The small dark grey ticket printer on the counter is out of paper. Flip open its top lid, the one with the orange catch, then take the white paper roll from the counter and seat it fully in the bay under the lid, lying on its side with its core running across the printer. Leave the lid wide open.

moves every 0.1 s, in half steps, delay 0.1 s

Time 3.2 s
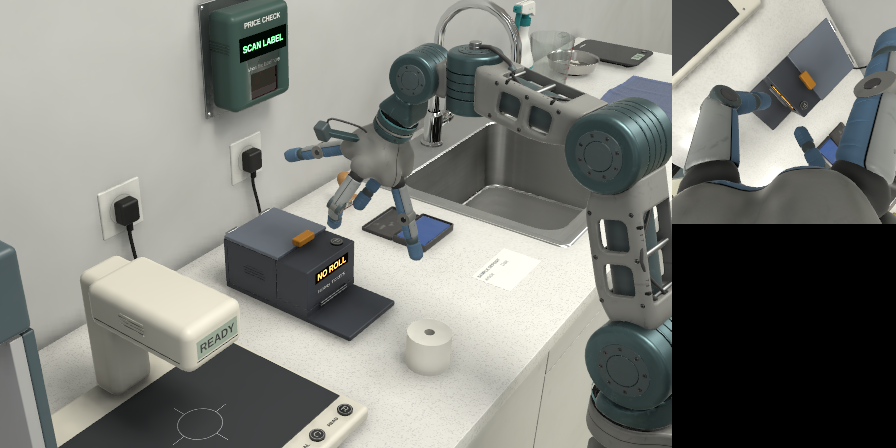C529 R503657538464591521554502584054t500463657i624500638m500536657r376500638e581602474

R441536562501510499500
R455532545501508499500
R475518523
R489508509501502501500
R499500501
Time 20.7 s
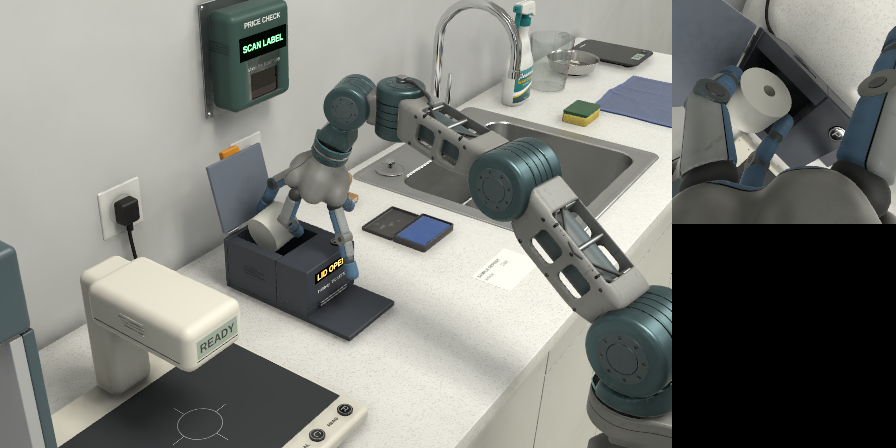C529 R483679557466593512569533435160t500421661i629500633m500626636r504500648e559628505

R497528497500504492500
R499528501500504492500
R500526503500502492500
R499522501500500494500
R501518501499500496500
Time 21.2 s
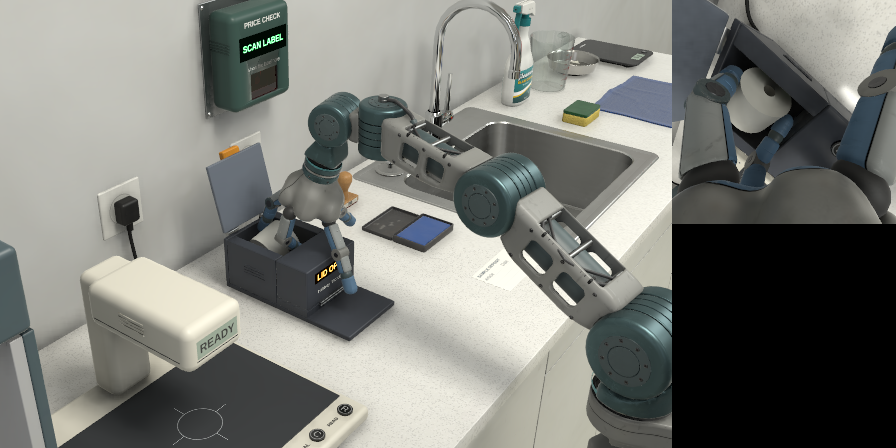C529 R483688557474596512569527433160t500421661i629500633m500626636r504500648e554634505

R504512501499500496500
R503508503499500496500
R501506501
hold
hold
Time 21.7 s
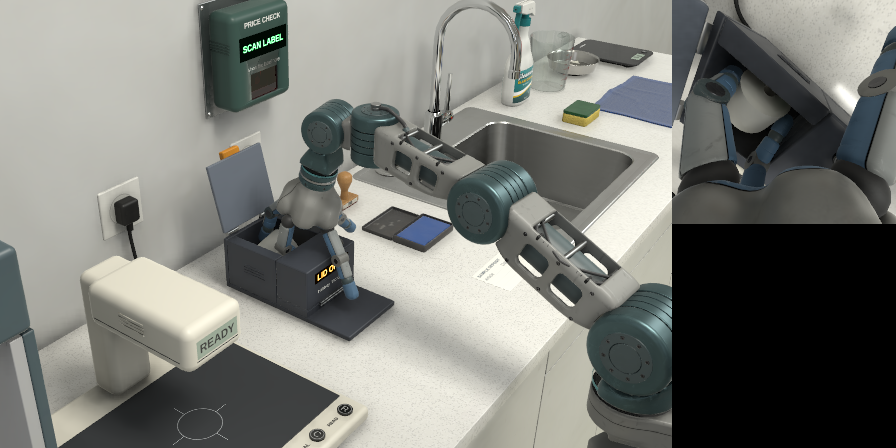C529 R483691558478597511570523433160t500421661i629500633m500626636r504500648e553637506

hold
hold
Rt500495496r497500502
Rr496500502
Rr495500503
